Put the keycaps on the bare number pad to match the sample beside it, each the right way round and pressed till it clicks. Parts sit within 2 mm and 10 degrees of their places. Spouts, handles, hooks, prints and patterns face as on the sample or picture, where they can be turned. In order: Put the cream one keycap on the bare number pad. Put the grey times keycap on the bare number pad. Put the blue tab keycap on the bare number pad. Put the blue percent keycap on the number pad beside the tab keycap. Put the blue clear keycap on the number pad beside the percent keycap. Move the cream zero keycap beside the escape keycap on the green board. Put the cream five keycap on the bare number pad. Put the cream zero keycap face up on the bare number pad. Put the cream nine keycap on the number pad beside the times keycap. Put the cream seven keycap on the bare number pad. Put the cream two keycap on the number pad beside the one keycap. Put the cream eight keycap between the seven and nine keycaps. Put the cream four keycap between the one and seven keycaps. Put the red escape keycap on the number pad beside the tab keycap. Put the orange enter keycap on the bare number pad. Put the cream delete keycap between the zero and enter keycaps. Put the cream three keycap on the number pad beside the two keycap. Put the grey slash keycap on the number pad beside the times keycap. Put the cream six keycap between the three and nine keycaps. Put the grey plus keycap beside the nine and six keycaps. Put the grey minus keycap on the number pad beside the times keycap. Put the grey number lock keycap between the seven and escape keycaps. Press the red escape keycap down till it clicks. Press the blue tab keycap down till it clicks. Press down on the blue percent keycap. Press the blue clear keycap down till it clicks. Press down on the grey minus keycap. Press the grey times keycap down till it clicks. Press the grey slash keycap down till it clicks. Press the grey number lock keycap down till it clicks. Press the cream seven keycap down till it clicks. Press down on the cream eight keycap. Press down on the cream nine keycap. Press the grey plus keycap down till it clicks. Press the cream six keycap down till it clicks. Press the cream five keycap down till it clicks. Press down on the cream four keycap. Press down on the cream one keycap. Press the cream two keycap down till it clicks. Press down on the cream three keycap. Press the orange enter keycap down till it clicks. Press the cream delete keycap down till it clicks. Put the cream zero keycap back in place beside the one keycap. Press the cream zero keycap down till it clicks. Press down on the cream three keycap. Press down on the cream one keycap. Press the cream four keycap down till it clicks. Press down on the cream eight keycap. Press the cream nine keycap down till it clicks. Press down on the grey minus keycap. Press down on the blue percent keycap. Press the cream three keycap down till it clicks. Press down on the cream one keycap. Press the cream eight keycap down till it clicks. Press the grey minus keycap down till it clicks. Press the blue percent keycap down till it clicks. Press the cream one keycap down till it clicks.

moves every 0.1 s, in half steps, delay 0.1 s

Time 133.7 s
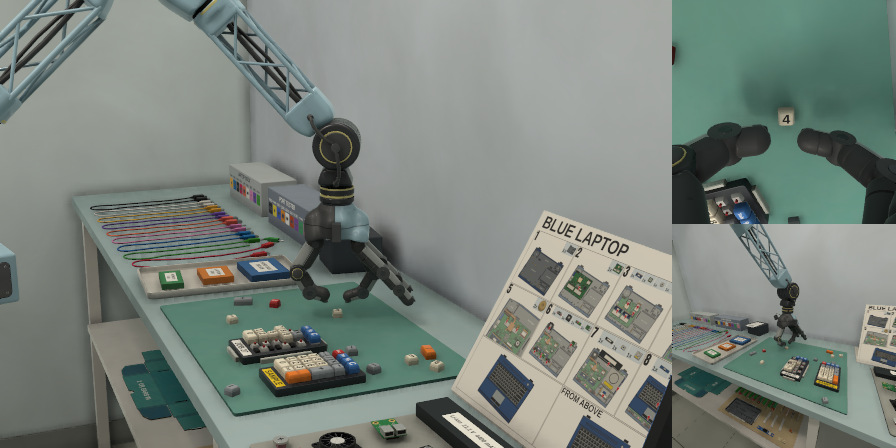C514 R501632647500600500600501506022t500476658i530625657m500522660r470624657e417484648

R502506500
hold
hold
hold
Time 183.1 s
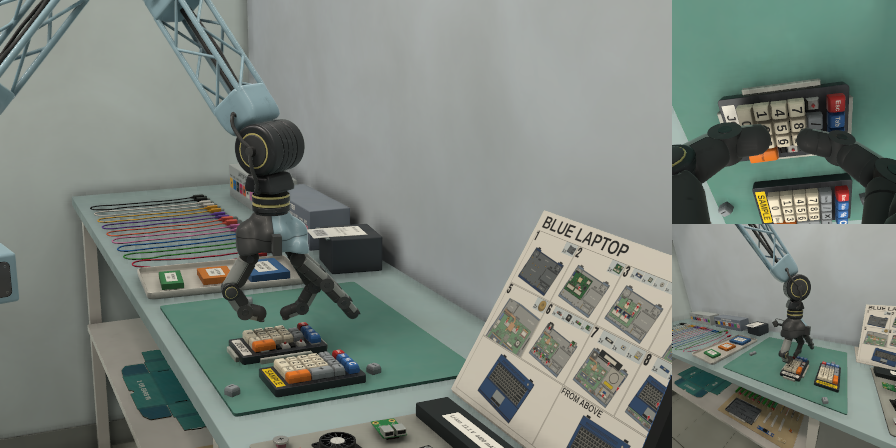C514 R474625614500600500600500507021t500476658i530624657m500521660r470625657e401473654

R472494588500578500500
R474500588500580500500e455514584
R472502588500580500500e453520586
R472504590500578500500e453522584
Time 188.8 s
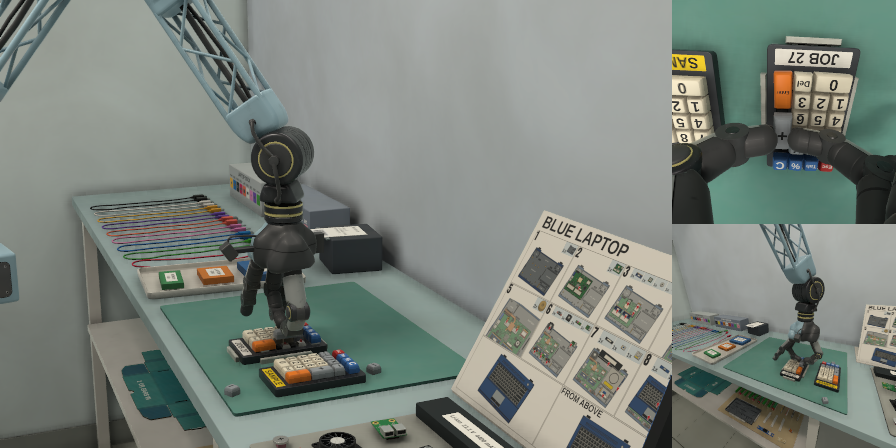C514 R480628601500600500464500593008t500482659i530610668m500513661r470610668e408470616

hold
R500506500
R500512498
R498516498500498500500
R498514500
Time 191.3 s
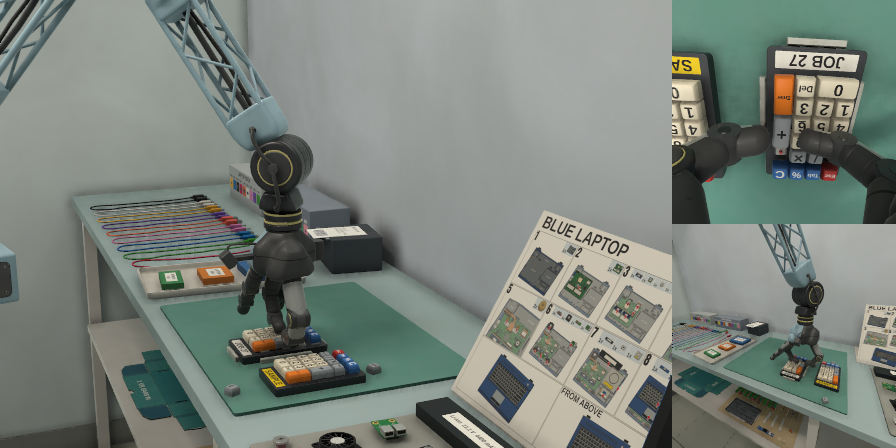C514 R480631601500600500463500593022t500476658i530625657m500522660r470624657e410471615

R500486498500504500500
R500478498500510500500i500503497
R497476494500518500500
R495476491500528500500
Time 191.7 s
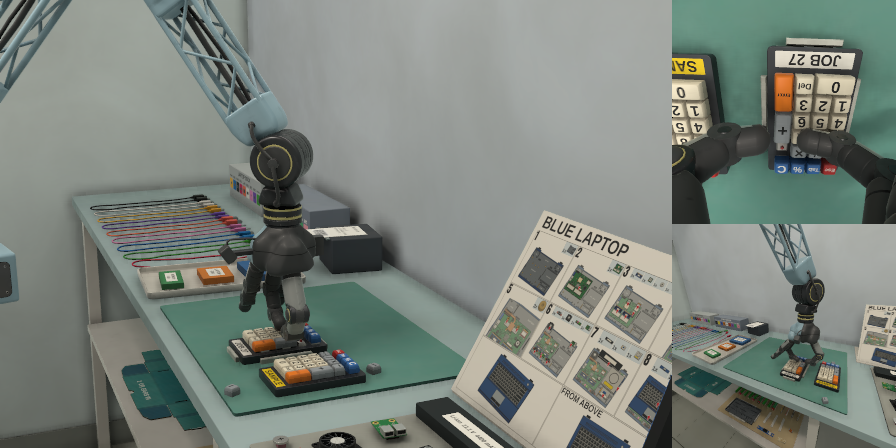C514 R480627601500600500470500595022t500476658i530622660m500521660r470624657e407469616

R492480487500542500500
R492488483500558500500
R490496479498572500500
R489498473498586500500
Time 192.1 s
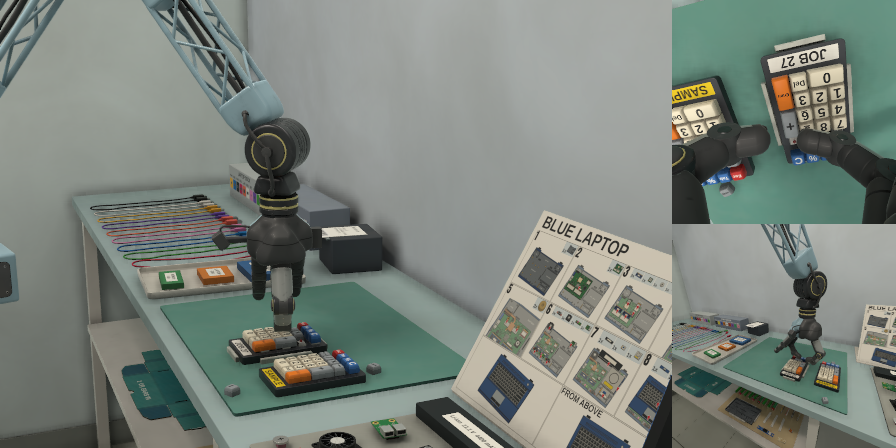C514 R478624597500600500509500600022t500476658i530622659m500521660r470624657e405468619

R487500471500596500500e504504532
R484500468500604500500
R484500466498608502500
R484500466498610502500
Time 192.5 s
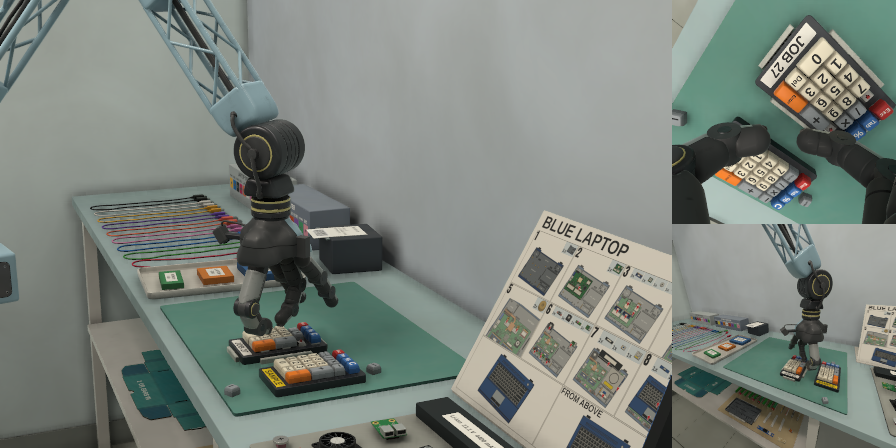C514 R475624590500600500574500567022t500476658i530622659m500521660r470624657e406469625

R484500466498612500500
R484500466498614500500e512514537
R484500466498614500500e515518541
R486500465498612500500e516520538
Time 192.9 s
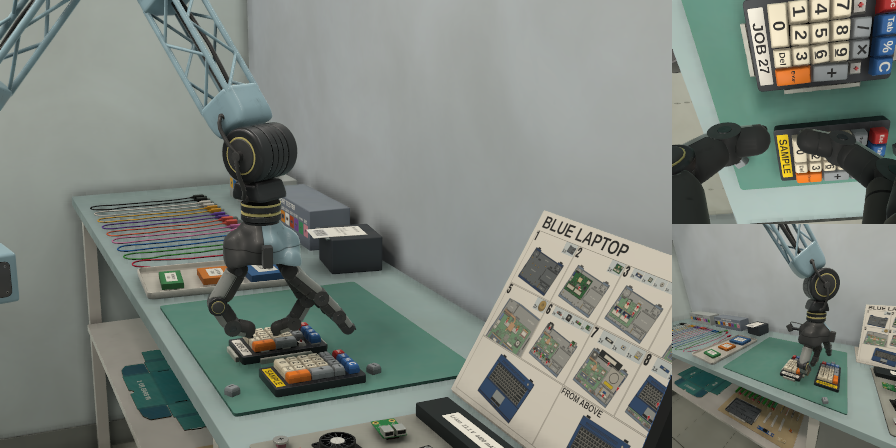C514 R472624584500600500600500500022t500476658i530622659m500521660r470624657e408472632

R484500466500612500500e518522536
R484500466500612500500
R484500466498612500500
R484500466498610500500
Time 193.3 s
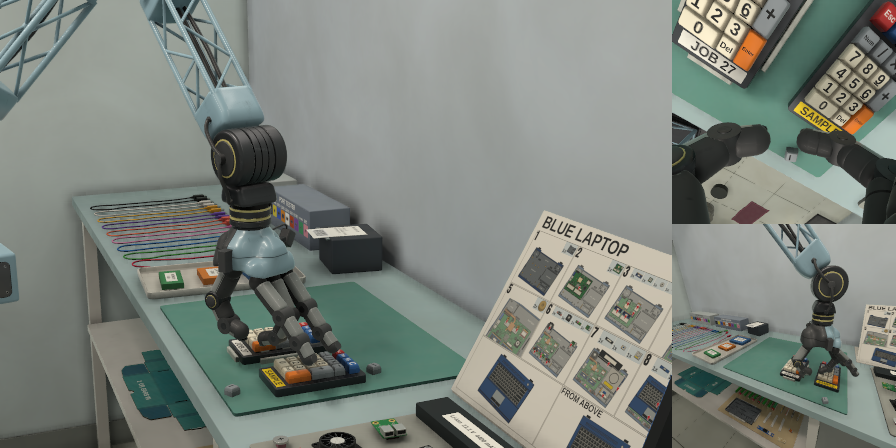C514 R469624576500600500568500427022t500476658i530622659m500521660r470624657e412477640

R484500468498608500500e528534537
R486502467500604500500e530538537
R488504469500600500500
R487510471500592502500
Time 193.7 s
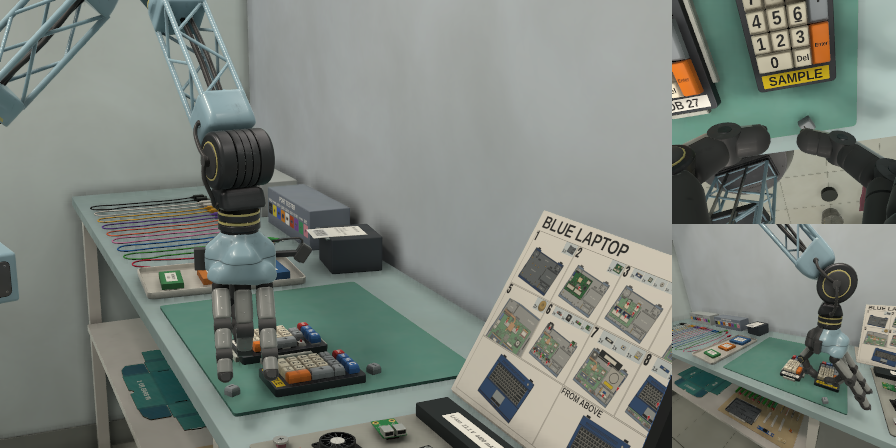C514 R466624570500600500497500400022t500476658i530622659m500521660r470624657e418484646

R487516475498580502500
R492524479498566500500
R492526483498552500500e529536511
R495526489500538500500e525532507
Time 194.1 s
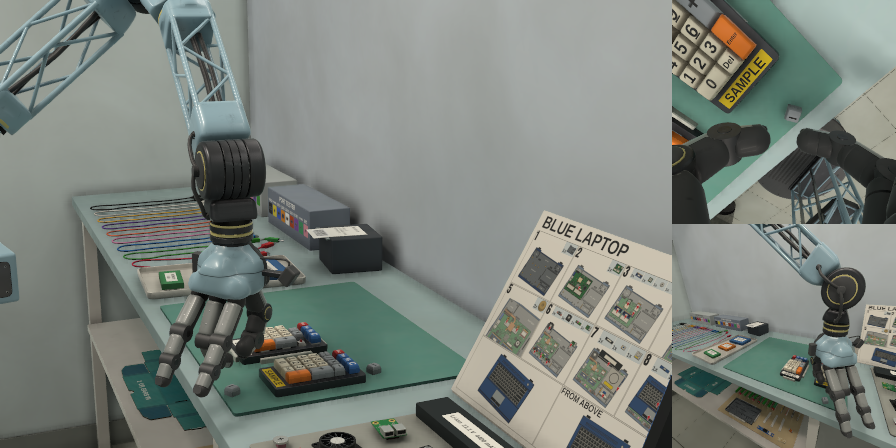C514 R463628565500600500444500417022t500476658i530622659m500521660r470624657e424492649

R497526494500524500500
R498518496500512500500
R498510498500504500500
R500504500
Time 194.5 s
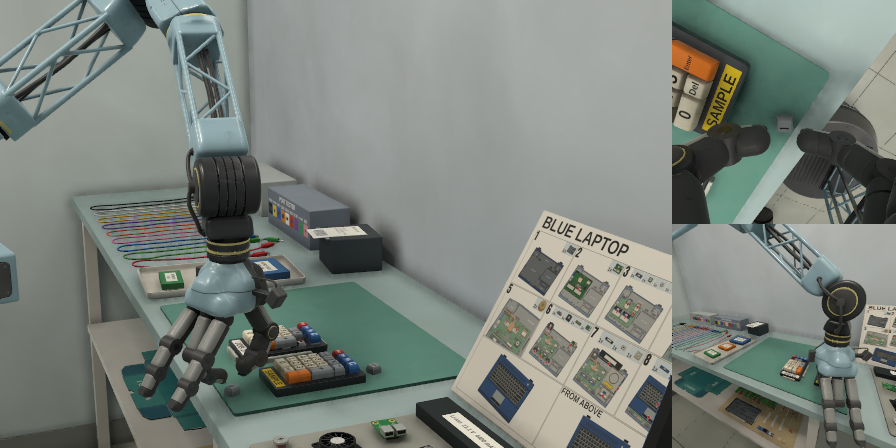C514 R463633563500600500432500427022t500476658i530622659m500521660r470624657e427495649

hold
R500500500
hold
R500502500t500503500i500503497m500498500
R500512500500496500500t500505500m500495500
R500518500500494500500
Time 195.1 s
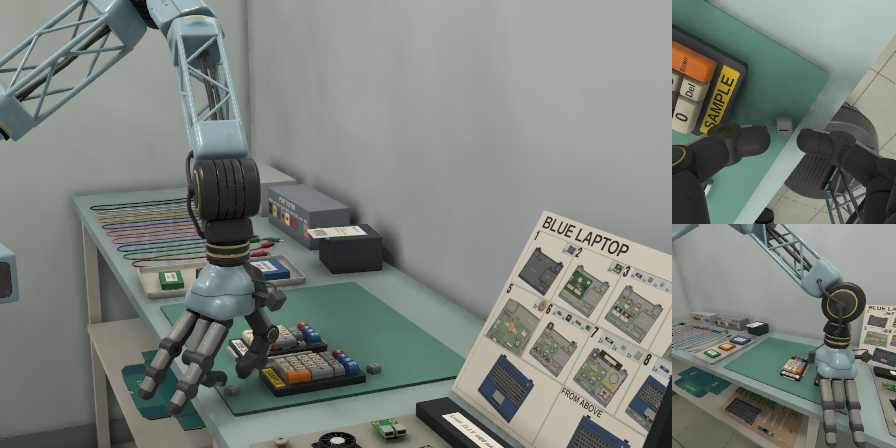C514 R463634563500600500432500427020t500477658i530622660m500520660r470624657e428496649

R500514498t500504500i500503497m500495500
Rt500504500m500495500
Rm500495500
R500500502t500504499m500495500
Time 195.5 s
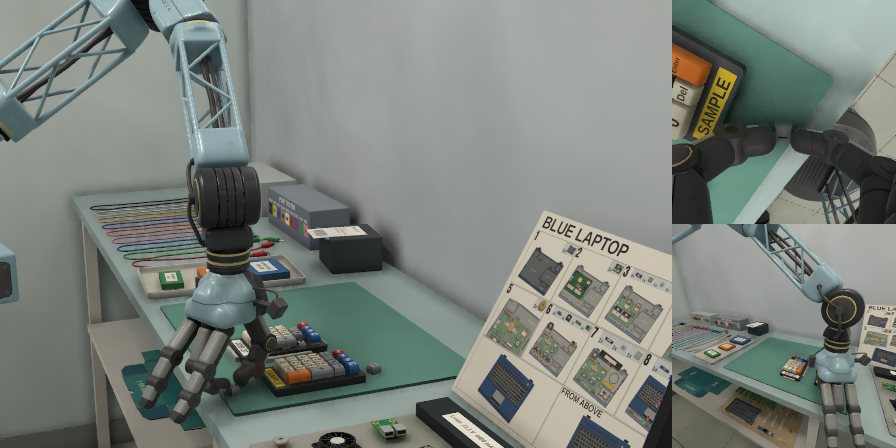C514 R463636563500600500434500425009t500482658i530621660m500514660r470624657e429496648

Rt500500499m500499499
Rt500501498i500502499m500497498r500498503
R500494500i500499501r500496504
R500486500500498500500t500502499i500497502m500496499r500494505
R500476502500492500500i500496503r500492506
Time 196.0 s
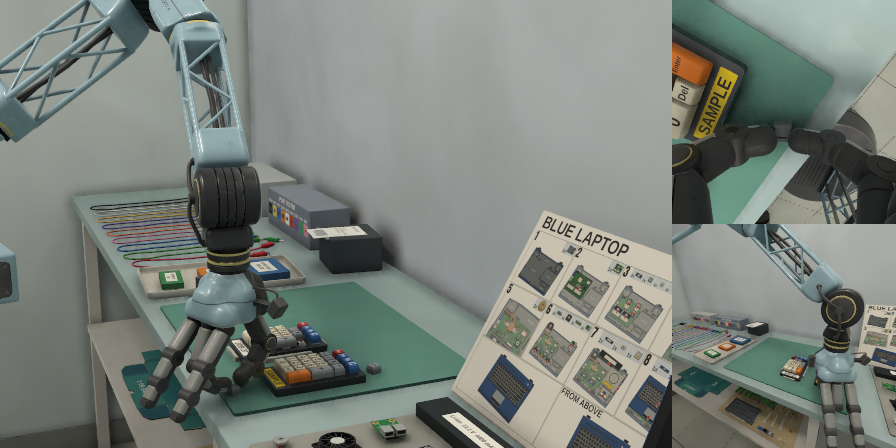C514 R463635563500600500434500425008t500482658i530620661m500513660r470621660e428495648

R503468506500484500500i500496503r500492506
R505464509500472500500i500495504r500493505
R510466513500458500500e474472503
R512474519500442500500e474470499
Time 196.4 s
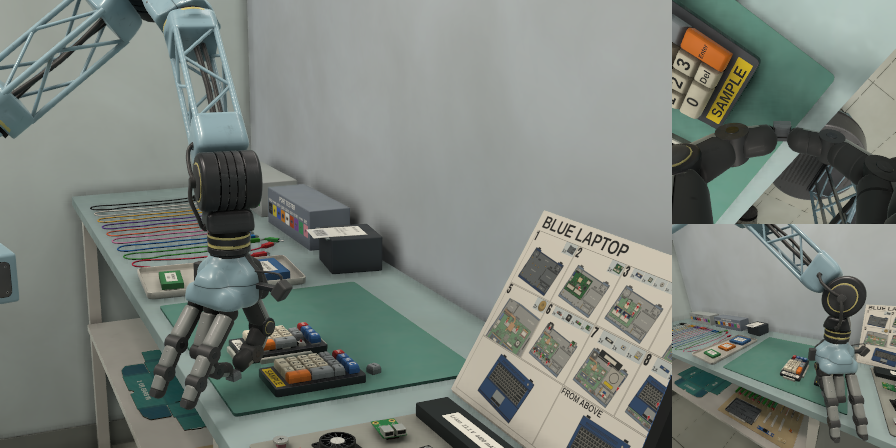C514 R464628565500600500450500413008t500482658i530615665m500513661r470612667e423490649

R513482525500430500500e473468489
R515490528500418500500e474466481
R518496530502408500500e475466475
R520500534502398500500e477468470
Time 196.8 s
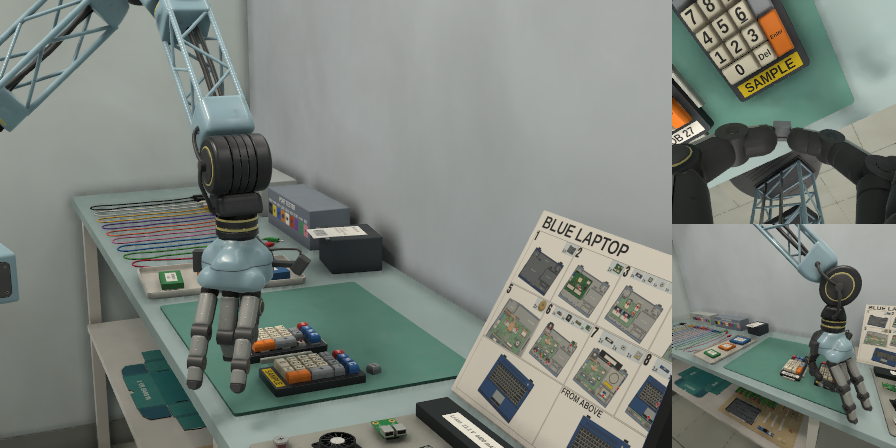C514 R467625570500600500498500400008t500482658i530613666m500513661r470612667e418483645

R520500536502392500500e476468468
R520498538500388500500e476470468
R522498538500388500500e478472466
R522500538502388500500e482476466
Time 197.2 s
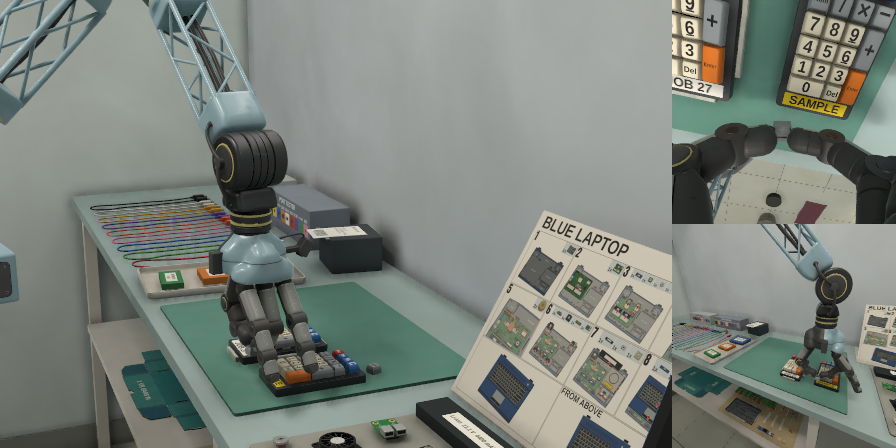C514 R472625578500600499577500436008t500482658i530613666m500513661r470611667e413477639

R520500538502388500500e484478466
R520500536502388500500e486482465
R520498538502388500500e488484465
R522500536502388500500e490486467
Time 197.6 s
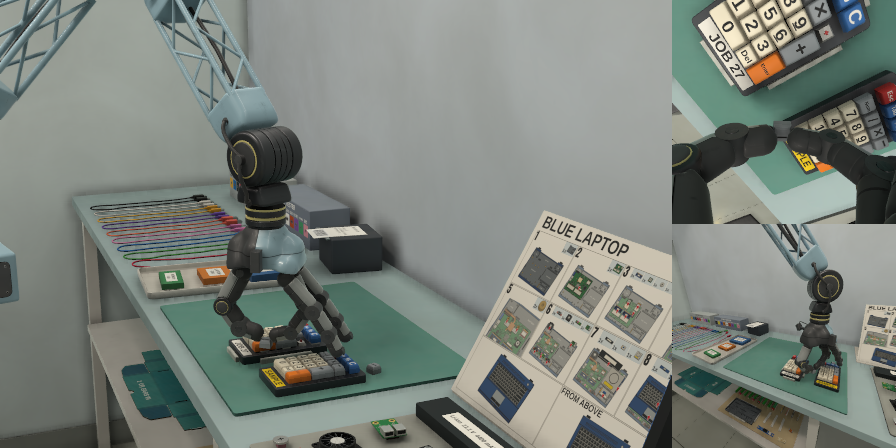C514 R476625586500600500599500513008t500482658i530613666m500513661r470611667e410473632

R522500538502388500500e492488467
R520500538502388500500e494490466
R520500536502390500500e494492468
R522498534502394498500e497494470
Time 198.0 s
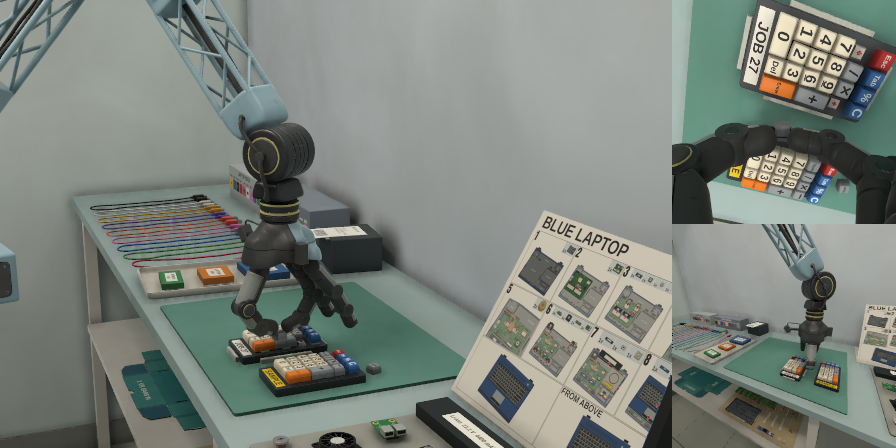C514 R481625594500600500559500581008t500482658i530613666m500513661r470611667e409471625

R520498534502400498500
R516500530500408500500
R515502526500420500500
R513504523502434500500
